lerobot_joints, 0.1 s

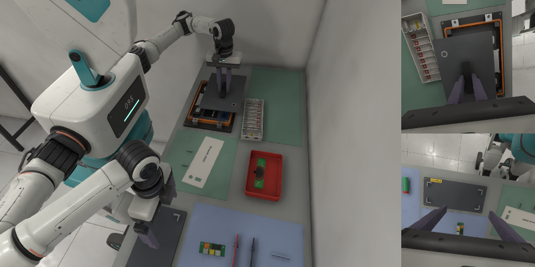R joints 133 62 -112 124 -64 94 -123, 343 -261 906, 0 0 -100, -3 100 0, 128. L joints 98 74 -80 118 -80 105 -43, 370 343 869, 1 0 -100, -100 -3 -1, 23. Torso joints 205. Base. Camera 545 -468 1519, -23 62 -75, 96 28 -6
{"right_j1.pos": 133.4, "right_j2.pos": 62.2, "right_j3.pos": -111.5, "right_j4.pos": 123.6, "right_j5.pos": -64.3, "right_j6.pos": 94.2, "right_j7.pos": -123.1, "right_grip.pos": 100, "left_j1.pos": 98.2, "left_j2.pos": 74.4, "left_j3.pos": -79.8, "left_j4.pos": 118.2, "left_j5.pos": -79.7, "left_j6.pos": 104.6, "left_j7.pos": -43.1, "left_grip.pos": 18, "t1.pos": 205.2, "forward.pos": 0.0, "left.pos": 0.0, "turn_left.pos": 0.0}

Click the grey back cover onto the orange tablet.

{"right_j1.pos": 133.4, "right_j2.pos": 62.1, "right_j3.pos": -111.5, "right_j4.pos": 123.6, "right_j5.pos": -64.3, "right_j6.pos": 94.2, "right_j7.pos": -123.1, "right_grip.pos": 100, "left_j1.pos": 97.0, "left_j2.pos": 75.3, "left_j3.pos": -79.6, "left_j4.pos": 125.4, "left_j5.pos": -78.3, "left_j6.pos": 102.6, "left_j7.pos": -36.7, "left_grip.pos": 0, "t1.pos": 205.3, "forward.pos": 0.0, "left.pos": 0.0, "turn_left.pos": 0.0}
